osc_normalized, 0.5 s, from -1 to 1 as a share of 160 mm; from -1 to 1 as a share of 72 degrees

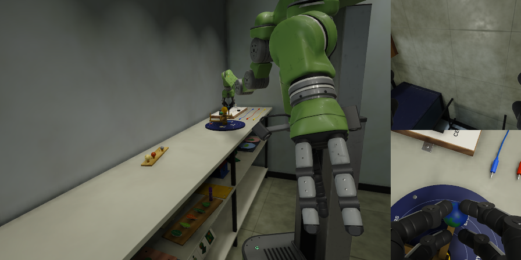R 137 -861 138, -7 -41 -91, -99 17 0, 7, tips 18 -11 147, 18 12 147, -18 10 147, -18 -12 147. L 293 673 247, 4 50 -87, -54 -72 -44, 126, tips 18 74 147, 18 -74 147, -18 -74 147, -18 74 147. Base. Camera 470 925 437, -3 -97 -25, -100 5 -7

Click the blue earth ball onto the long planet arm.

[0.001, -0.013, -0.041, 0.000, 0.000, 0.000, 1.00, 0.000, 0.033, -0.011, 0.000, -0.035, -0.011, 0.000, -0.034, -0.015, 0.000, 0.033, -0.010, 0.000, 0.000, 0.000, 0.000, 0.000, 0.000, -1.00, 0.000, 0.000, 0.000, 0.000, 0.000, 0.000, 0.000, 0.000, 0.000, 0.000, 0.000, 0.000, 0.000, 0.000, 0.000]
